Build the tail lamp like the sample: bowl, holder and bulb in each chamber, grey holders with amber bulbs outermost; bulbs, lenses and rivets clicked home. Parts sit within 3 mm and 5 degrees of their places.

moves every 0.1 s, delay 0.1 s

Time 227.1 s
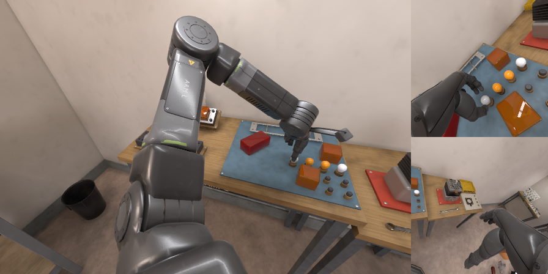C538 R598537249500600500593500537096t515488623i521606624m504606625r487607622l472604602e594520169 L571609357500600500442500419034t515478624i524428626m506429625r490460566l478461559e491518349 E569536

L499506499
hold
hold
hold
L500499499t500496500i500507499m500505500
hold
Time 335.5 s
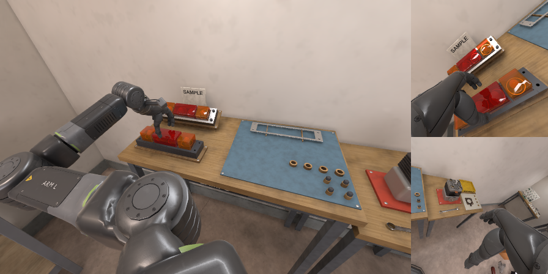C538 R599537249500600500593500537096t515488623i521606624m504606625r487607622l472604602e595520169 L450595391500600500464501407069t515495624i523411625m506411625r490459560l478460554e402563302 E569536

Lm501502500r500500504
Ll500500502
Lr499500502
Li500499500
Lt500504501i500495501m499497501r500502505l500501501
Lt500510501i499489501m499491501r500500525l502504513
Lt500515500i498488500m498485501r498477550l500493538
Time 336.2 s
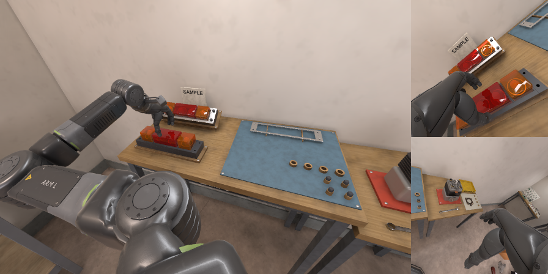C538 R599537249500600500593500537096t515488623i521606624m504606625r487607622l472604602e595520169 L450594391500600500464500407072t515497624i523409626m506411626r490460567l478461558e402563302 E569536

Lt500513499i498488498m498485500r497446552l496461549
Lm498490499r497436530l491434530
Lt500503499m499495499r500460508l493443506
Lr501482498l499475496
Lr501493499l501493497
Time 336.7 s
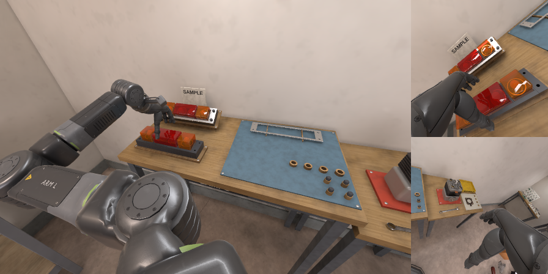C538 R599537249500600500593500537096t515488623i521606624m504606625r487607622l472604602e595520169 L450594391501600500464500407096t515512623i521395624m504394625r487399623l472401605e402563302 E569536

L503493500l500497499
L505483500l499495498
L517476501t500495501i500505501m500505500r500504500l499500500
L536475503l500503501
L553479505t500496501m500505500
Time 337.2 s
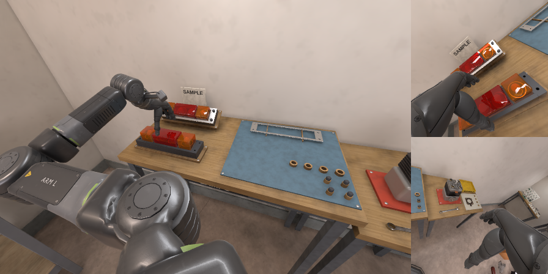C538 R599537249500600500593500537096t515488623i521606624m504606625r487607622l472604602e595520169 L454588391501600500464501407096t515509624i521399626m504396625r488396622l472399604e404559307 E569536

L559484507t500493502m500500501r500502499e519488540
L561487507t500499500i500496498m500501500e523490542
L561489506e526492542
L561491506e530493542
L561493506
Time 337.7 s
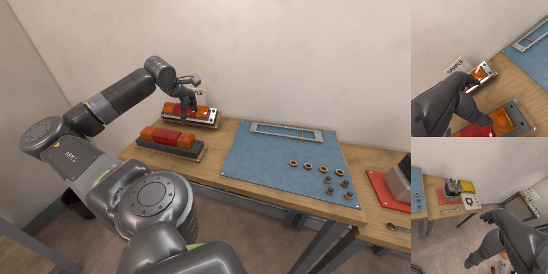C538 R599537249500600500593500537096t515488623i521606624m504606625r487607622l472604602e595520169 L483581394500600500464500407089t515506624i521404627m504399625r488400621l473403606e415554328 E569536

L561494506t500501500
L561495506
L562496506
L561497507500500500500
L561498506
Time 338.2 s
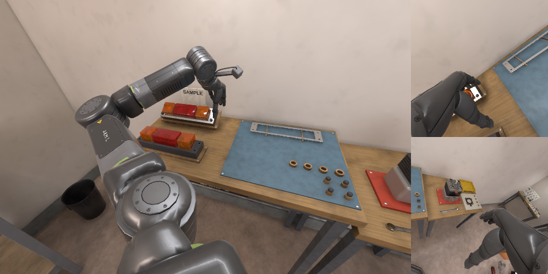C538 R599537249500600500593500537096t515488623i521606624m504606625r487607622l472604602e594520169 L513579398500600500464500407090t515507624i521404627m504400625r488400621l473403606e437552347 E569536

L560499506
L560500506
L560502506
L560504506
L560505506e558505510
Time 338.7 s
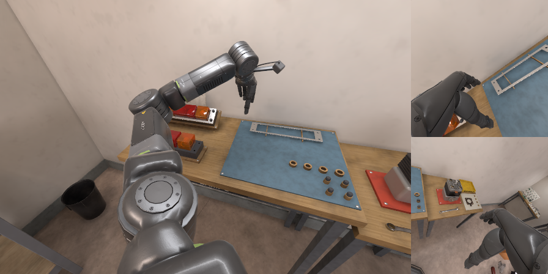C538 R599537249500600500593500537096t515488623i521606624m504606625r487607622l472604602e594520169 L543580402500600500464500407090t515507624i521404627m504400625r488400621l473403606e465557358 E569536

L559507505
L558510505
L556516505
L553523506
L542534504
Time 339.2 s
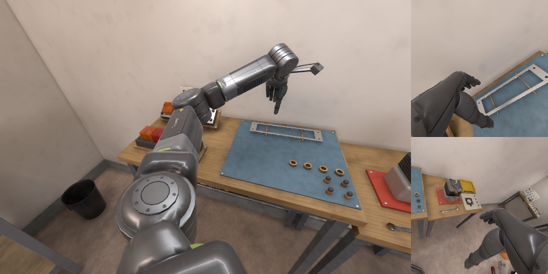C538 R598537249500600500593500537096t515488623i521606624m504606625r487607622l472604602e594520169 L574587406500600499464499407090t515507624i521404627m504400625r488400621l473403606e493559358 E569536

L526546502
L511549501
L502544501
L499532500
L499520499
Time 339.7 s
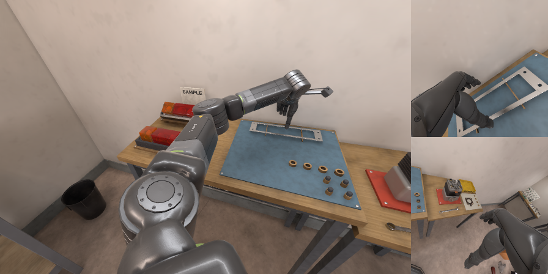C538 R598537249500600500593500537096t515488623i521606624m504606625r487607622l472604602e594520169 L581609407500600500464500407090t515507624i521404627m504400625r488400621l473403606e498567356 E569536

L499510498
hold
hold
hold
hold
hold
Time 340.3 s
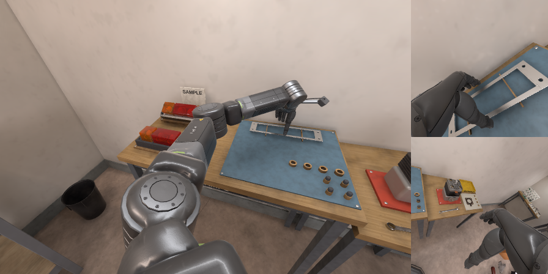C538 R598537249500600500593500537096t515488623i521606624m504606625r487607622l472604602e594520169 L581612407500600500464500407090t515507624i521404627m504400625r488400621l473403606e497568356 E569536

L498498498
hold
hold
hold
L499505499e500498500
L499511499
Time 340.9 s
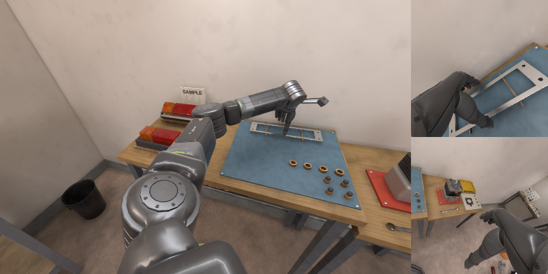C538 R598537249500600500593500537096t515488623i521606624m504606625r487607622l472604602e594520169 L581614407500600500464500407090t515507624i521404627m504400625r488400621l473403606e497568357 E569536

L499512499
L499509498
L499505498
hold
L499499499
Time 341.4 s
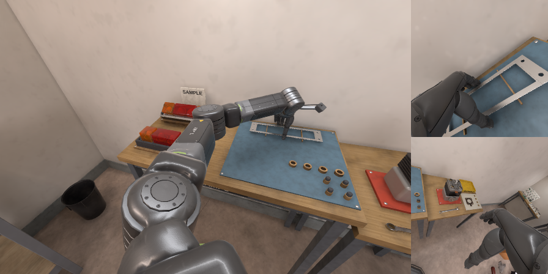C538 R598537249500600500593500537096t515488623i521606624m504606625r487607622l472604602e594520169 L581618406500600500464500407090t515507624i521404627m504400625r488400621l473403606e497569356 E569536

hold
Lt500494500i500497498m500505500r500506500l500505502
hold
Lt500494500m500505500r500506500l499505502
Lt500495500m500505500r500506500l499505501
Lt500494500m500505500r500506500l499504500
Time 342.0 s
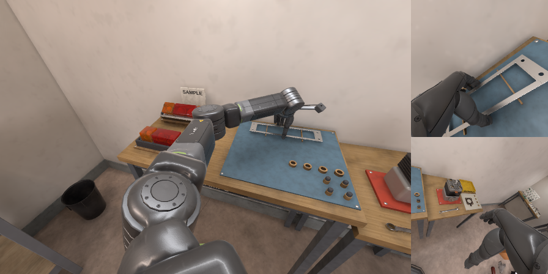C538 R598537249500600500593500537096t515488623i521606624m504606625r487607622l472604602e594520169 L581618406500600500464500407080t515500624i520404627m504406625r488407621l473412610e497569356 E569536

Lt500499500i501495498m500505500r500501500l500502500
Lt500498500i501492498m500501500r500499501l499493498
Lt500489501i500497499m500502500l499488496
Lt500480501i500503501m500504500
Lt500476500i500509502m500507500r500502500
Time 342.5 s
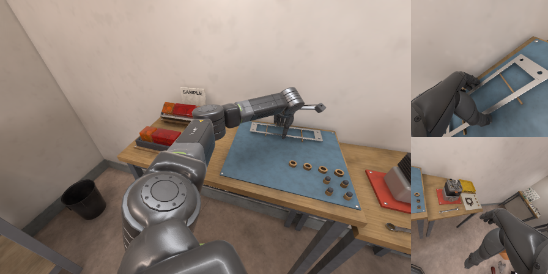C538 R598537249500600500593500537096t515488623i521606624m504606625r487607622l472604602e594520169 L581618406500600500464500407076t516495625i521403627m504405625r488405622l473409609e497569356 E569536

L500492499t500479499m500509499
L500482499i500507501m501512499r500504500l499497499
L499466499r500505500
L497452498t499480499i500506501
L488445497t498480499i500505501
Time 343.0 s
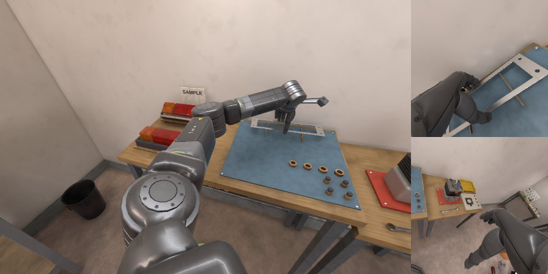C538 R598537249500600500593500537096t515488623i521606624m504606625r487607622l472604602e594520169 L580607406500600500464500407075t516495625i521404627m504406625r487406621l472407608e496566357 E569536

L475449496
L462456495
L454463494
L449468493
L448473493
